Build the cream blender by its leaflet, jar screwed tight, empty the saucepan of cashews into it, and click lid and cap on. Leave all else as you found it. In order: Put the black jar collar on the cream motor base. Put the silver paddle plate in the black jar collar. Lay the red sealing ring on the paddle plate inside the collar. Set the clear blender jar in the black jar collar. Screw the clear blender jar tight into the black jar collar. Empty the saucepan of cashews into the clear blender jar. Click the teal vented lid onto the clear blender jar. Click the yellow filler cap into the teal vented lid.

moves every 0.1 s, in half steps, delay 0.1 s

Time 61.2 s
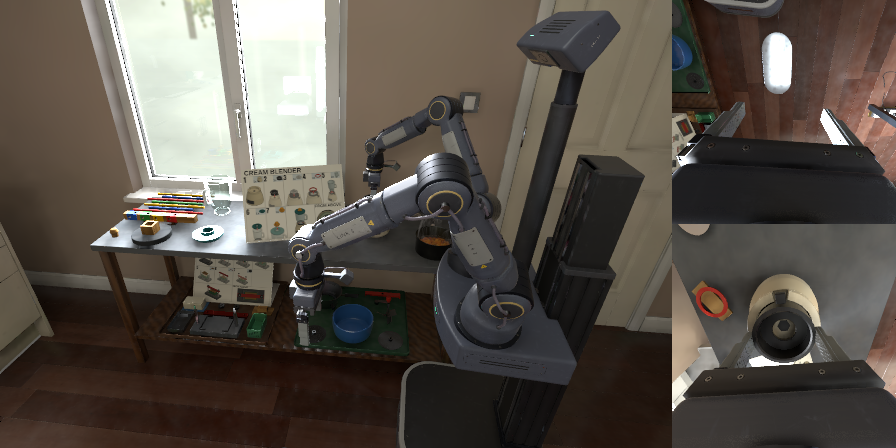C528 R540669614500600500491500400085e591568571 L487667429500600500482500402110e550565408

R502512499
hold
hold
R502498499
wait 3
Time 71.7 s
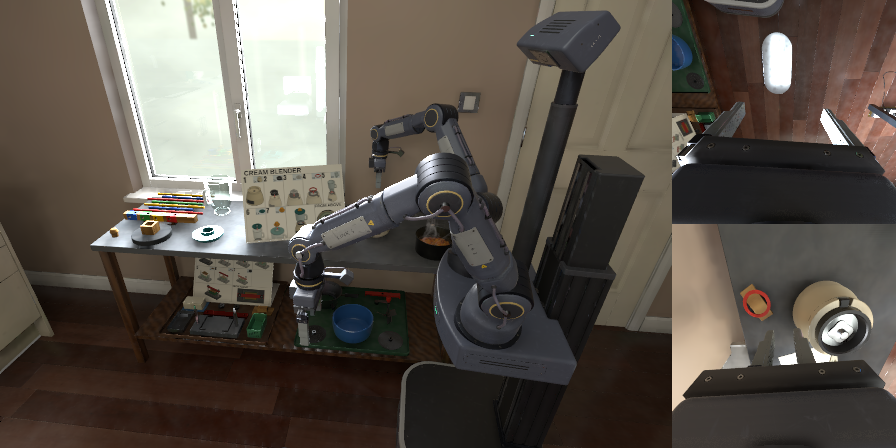C528 R548664641500600499494499400027e590575580 L487667429500600500482500402110e550565408

R522604573
R514592545
R508568524
R501534506
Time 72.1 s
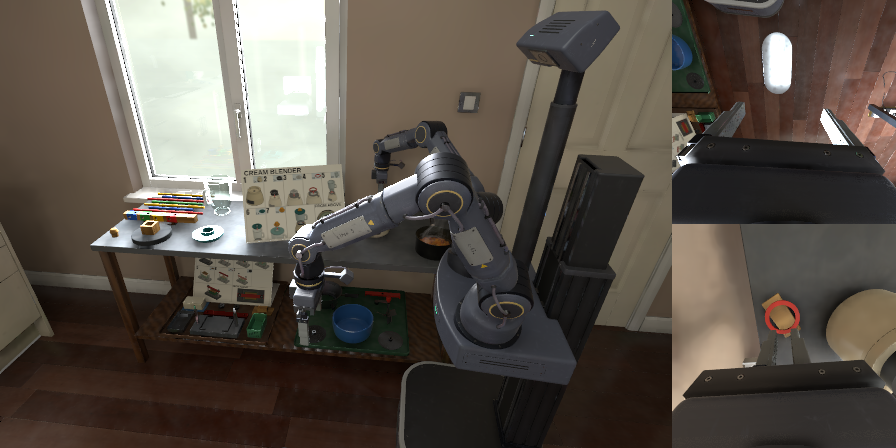C528 R552685655500600500494500400019e587594593 L487667429500600500482500402110e550565408

R502514499
hold
hold
R502518499
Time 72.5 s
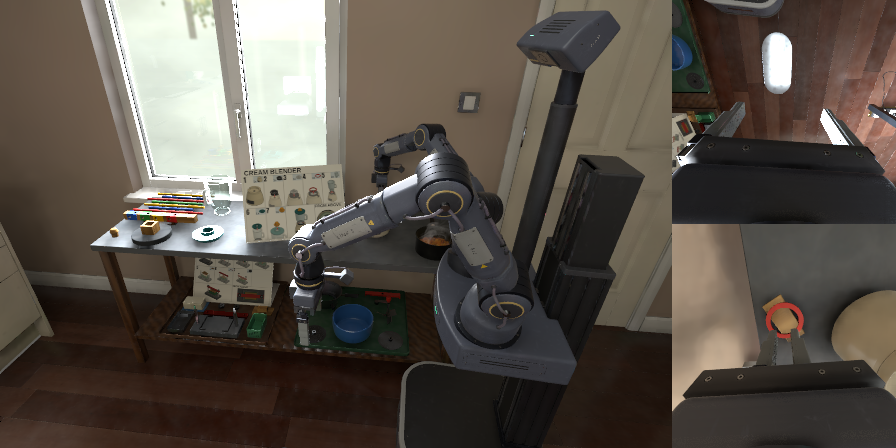C528 R552687656500600500494500400019e586595593 L487667429500600500482500402110e550565408

R501540497
R501554497
R499552498
R499546498
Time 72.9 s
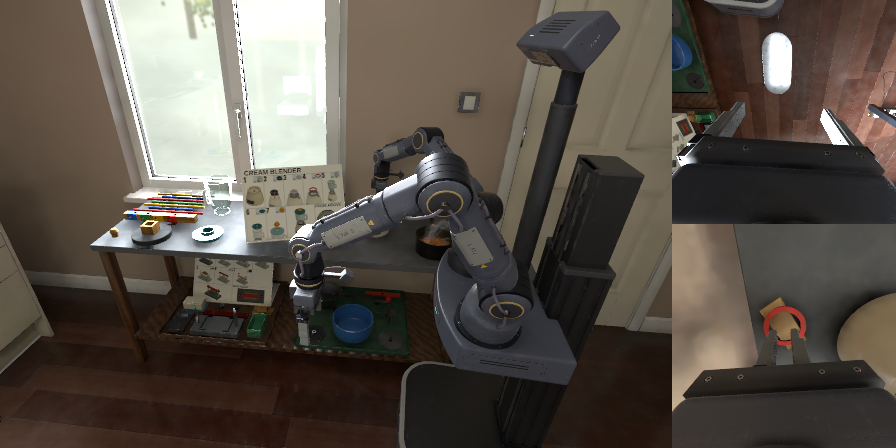C528 R552695656500600500494500400019e586598594 L487667429500600500481500402110e550565408

R499534498500500500516
R502518499
R502504499
hold
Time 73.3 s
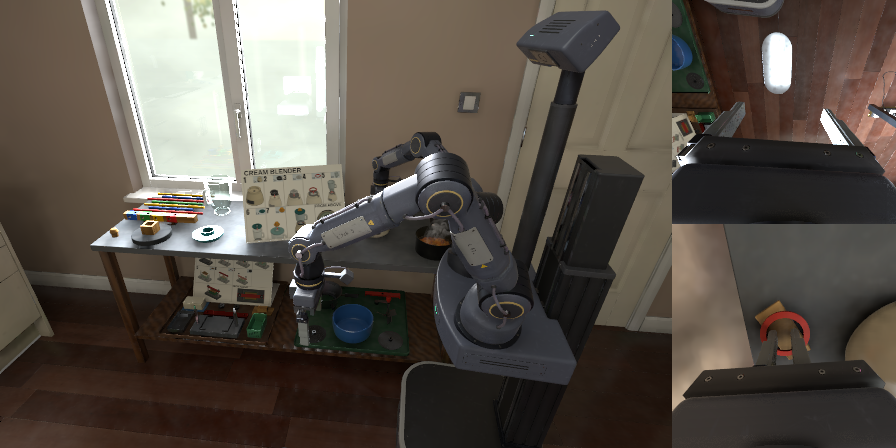C528 R552701656500600500494500400019e584603596 L487667429500600500482500402110e550565408

hold
R502498499
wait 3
R502470499
R502438496
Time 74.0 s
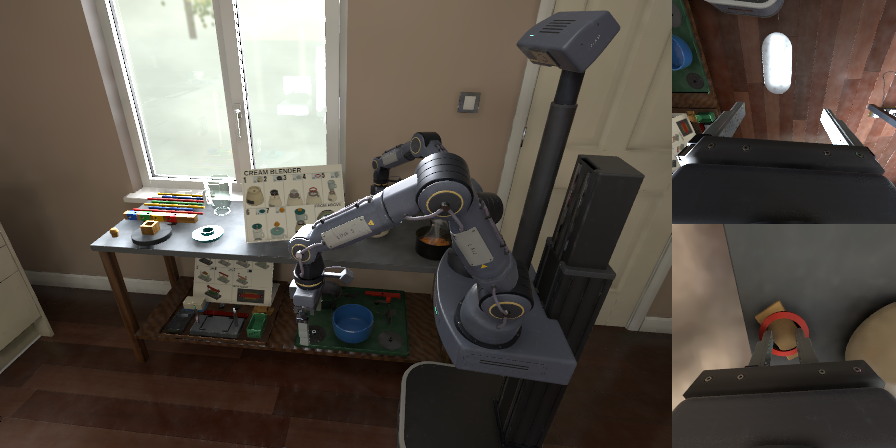C528 R552701656500600500494500400032e584603596 L487667429500600500482500402110e550565408

R499400491
R496380482
R492370468
R488372451
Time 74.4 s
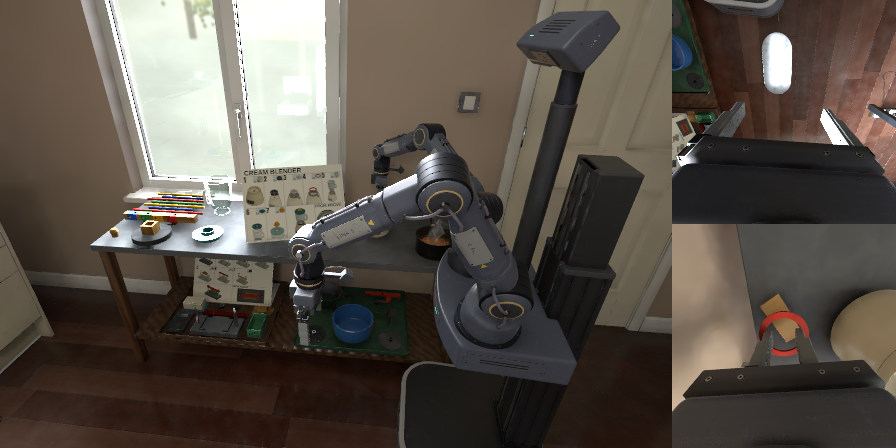C528 R551681654500600500494500400032e587588589 L487667429500600500482500402110e550565408

R483382431
R480396414
R473414395
R472442386
